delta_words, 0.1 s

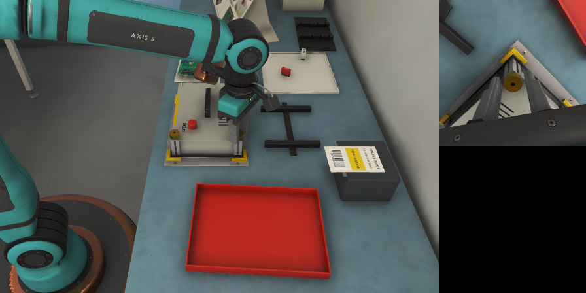R 43 596 646, 0 100 0, -54 0 -84, 32. Camera 671, 0 70 71, 100 0 0

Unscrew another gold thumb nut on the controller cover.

R right 0 cw 35
